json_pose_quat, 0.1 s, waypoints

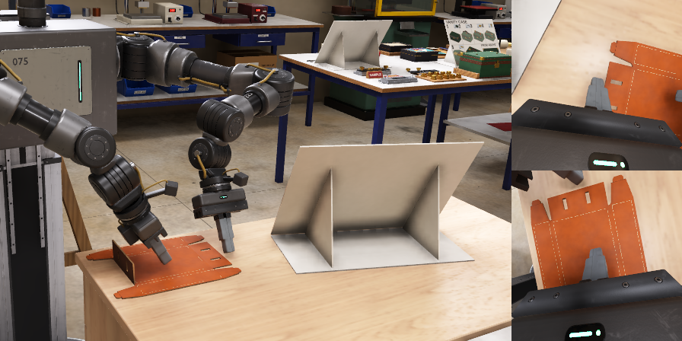R 567 60 880, 6 50 -87, 99 -12 0, 0. L 575 215 868, 50 -7 -87, -13 -99 0, 0. Base. Camera 1668 -598 1514, -74 59 -32, 61 79 6
{"right": {"position": [0.567, 0.060, 0.880], "rotation": [0.172, -0.724, -0.640, -0.194], "gripper": 0.000}, "left": {"position": [0.575, 0.215, 0.868], "rotation": [0.018, 0.964, -0.061, 0.259], "gripper": 0.000}, "base": [0.000, 0.000, 0.000]}

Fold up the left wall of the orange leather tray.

{"right": {"position": [0.567, 0.059, 0.862], "rotation": [0.169, -0.730, -0.633, -0.196]}, "left": {"position": [0.574, 0.215, 0.862], "rotation": [0.016, 0.964, -0.064, 0.259]}}
